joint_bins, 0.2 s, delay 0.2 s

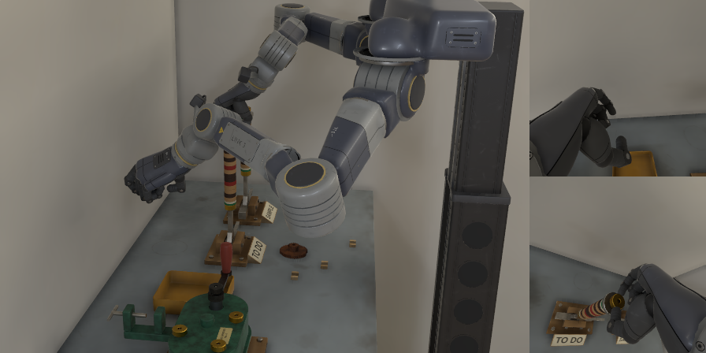R joints 35 94 -91 122 57 -96 105, 425 -121 293, -1 2 -100, 94 -33 -1, 11, tips 16 29 107, 18 64 108, 7 45 63, -10 42 56, -22 42 51. L joints 62 68 -92 111 42 -56 82, 523 152 253, 14 -48 -86, -96 -29 0, 24, tips 16 -19 106, 17 -74 108, 7 -43 74, -10 -40 66, -21 -39 59. Torso joints 658. Base. Camera 130 1460 782, 13 -93 -34, -99 -14 1

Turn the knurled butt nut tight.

128 128 128 128 128 128 128 37 128 125 128 128 131 128 128 128 128 128 128 128 128 128 128 128 128 128 128 128 128 128 65 128 128 128 128 128 128 128 128 128 128 128 128 128 128 128 128 128 128 128
